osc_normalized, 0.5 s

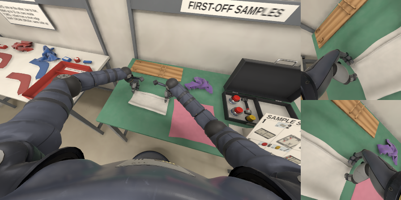R 562 -72 886, -30 7 -95, 92 -23 -31, 36, tips 15 22 125, 24 72 126, 6 72 125, -10 41 66, -21 39 60. L 620 182 886, -30 7 -95, -92 23 31, 35, tips 15 -21 124, 24 -72 125, 6 -72 125, -10 -40 66, -21 -39 59. Base. Head 6 57. Camera 119 7 1546, 54 5 -84, 10 -100 0

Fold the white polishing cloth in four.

[0.010, -0.001, 0.006, 0.000, 0.000, 0.000, 0.27, 0.000, 0.000, 0.000, 0.000, 0.000, 0.000, 0.000, 0.000, 0.000, 0.000, 0.000, 0.000, 0.000, 0.000, 0.000, 0.006, -0.001, 0.007, 0.000, 0.000, 0.000, 0.26, 0.000, 0.000, 0.000, 0.000, 0.000, 0.000, 0.000, 0.000, 0.000, 0.000, 0.000, 0.000, 0.000, 0.000, 0.000, 0.000, 0.000, 0.000, 0.000, 0.000]
